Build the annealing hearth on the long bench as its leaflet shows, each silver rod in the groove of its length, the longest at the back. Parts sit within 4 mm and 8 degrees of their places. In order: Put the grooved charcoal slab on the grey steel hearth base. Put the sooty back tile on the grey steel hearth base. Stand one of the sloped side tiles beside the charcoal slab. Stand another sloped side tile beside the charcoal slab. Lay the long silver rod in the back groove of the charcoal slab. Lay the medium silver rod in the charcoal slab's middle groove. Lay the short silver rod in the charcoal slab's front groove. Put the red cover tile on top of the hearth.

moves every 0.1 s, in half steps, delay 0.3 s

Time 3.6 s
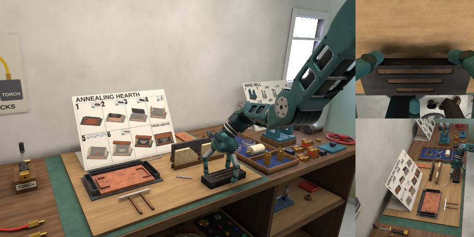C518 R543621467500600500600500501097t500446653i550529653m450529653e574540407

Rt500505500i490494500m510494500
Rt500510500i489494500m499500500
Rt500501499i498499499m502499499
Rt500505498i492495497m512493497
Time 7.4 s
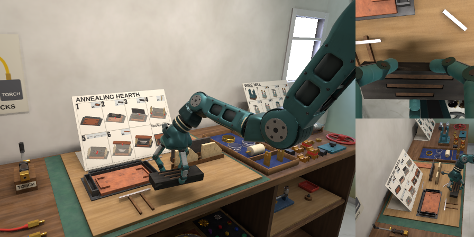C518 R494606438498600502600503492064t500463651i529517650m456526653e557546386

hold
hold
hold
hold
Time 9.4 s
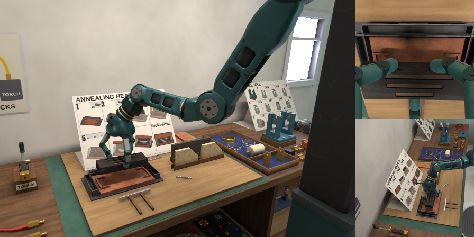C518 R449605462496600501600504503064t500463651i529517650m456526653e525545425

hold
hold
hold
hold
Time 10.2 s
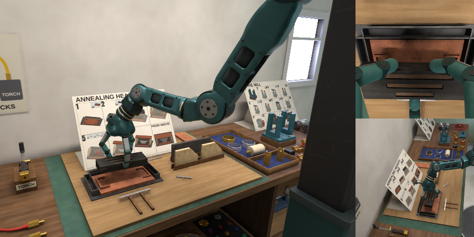C518 R450605461496600502600504502064t500463651i529517650m456526653e526546424

R498516501
hold
hold
hold
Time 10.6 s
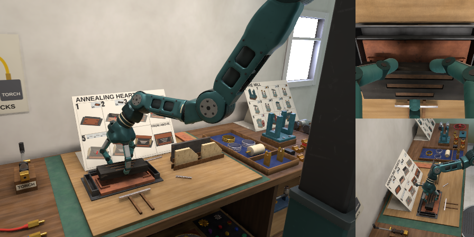C518 R450612461496600502600504502064t500463651i529517650m456526653e525545425

hold
R502502499500498500500
R504504495500496500500
R504506492
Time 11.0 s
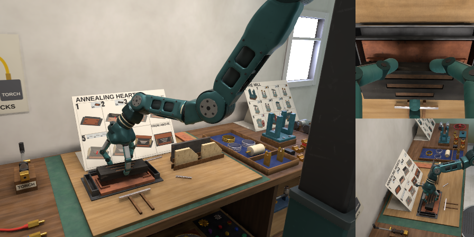C518 R450612461496600502600504502064t500463651i529517650m456526653e525545425

R502506496
R502508499
R501506502
R503506500
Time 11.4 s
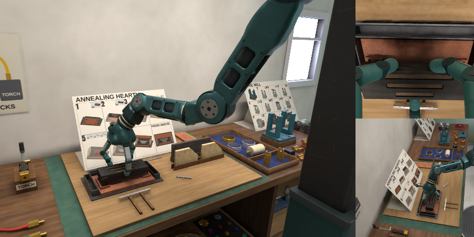C518 R451613460496600502600504504064t500463651i529517650m456526653e526546424

R504504499499500498500
R504506499498500497500
R500508500495500494500
R497512502495500494500
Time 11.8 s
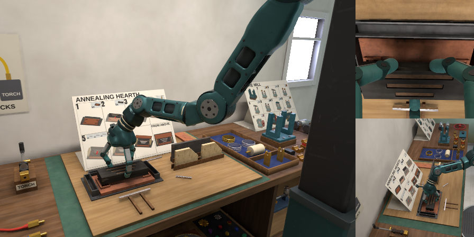C518 R451615460496600501600504504064t500463651i529517650m456526653e526546424

R495510504496500495500
R498506501499500496500
hold
hold
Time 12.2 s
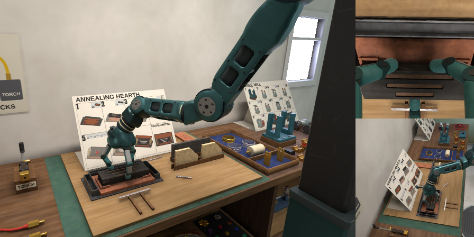C518 R451617460499600499600501504064t500463651i529517650m456526653e523544426

hold
Rt500504499i491495497m525486494
R500500500t500494501i502501501m513493498
Rt500483502i516509503m499500500
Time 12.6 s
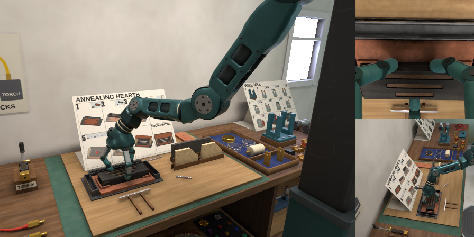C518 R451617460501600499600499504064t500463651i529517650m456526653e522543427

Rt500480502i520512502m494503500
R500500500t500484501i519511501m493504500
Rt500493500i510506500
Rt500499500i503502500m498501500
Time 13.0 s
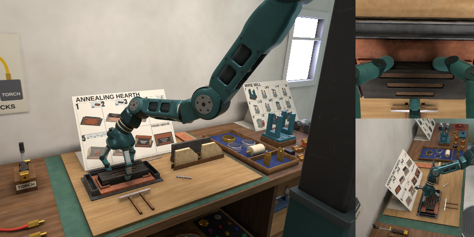C518 R451617460501600499600499504085t500448653i542524653m454526653e522543427

hold
Ri499499500
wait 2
R500492500
R500484500
R500472500
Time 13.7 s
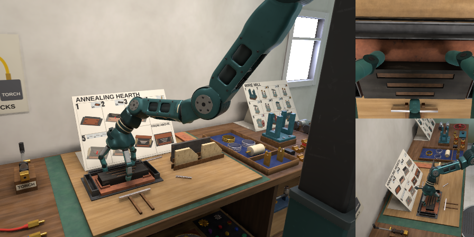C518 R451617460501600499600499504099t500442653i550529653m449529653e522543427

R504464502t500502500i499499500m502499500
R520466517t500507500i494496500m507496500
R544474535500498500500t500510500i491495500m510494500
R566474551t500510500i490494500m510494500
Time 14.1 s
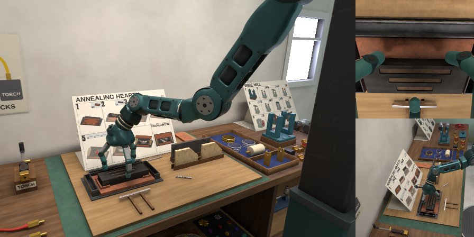C518 R451612460501600499600499504099t500443653i550529653m450529653e523544426

R575468561t500511500i490494500m510494500
R586466568t500512500i490494500m511494500
R588466571500500500500t500512500i489494500m511494500
R591470572500502500500t500513500i489494500m511494500
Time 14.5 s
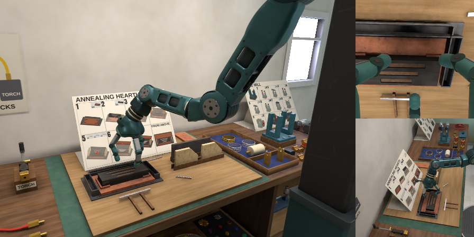C518 R463606469500600499600500504074t500455653i539523653m461523653e530547427

R591472572t500503499i497498499m503498499
R592478573t500509498i490494497m510494497
R592484573502502499500t500504500i496497500m504498500
R592492573t500505499i494497499m505497499
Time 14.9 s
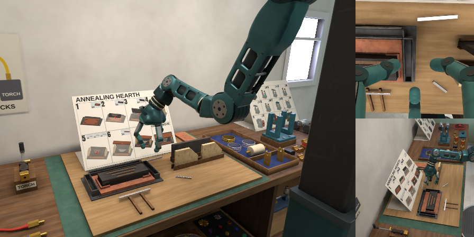C518 R481600483499600499600501504046t500469653i528516653m473516653e538548431

R592496573502504499500t500510496i488493495m512493495
R591498575t500499501i500500501m500500501
R586500568t500497502i503502502
R574500559
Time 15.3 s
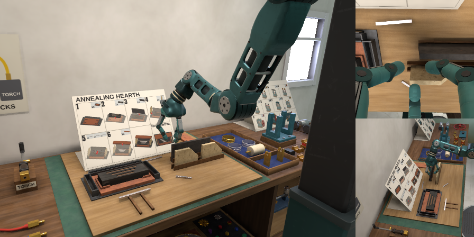C518 R501597498499600500600501502030t500476651i520512651m480511650e544546438

R559500546m497502501
R535500526
hold
hold
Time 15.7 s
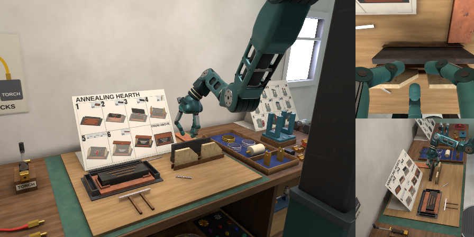C518 R516597510499600500600501502036t500474653i523513652m478513653e549543446

R497498500
hold
hold
R494506505
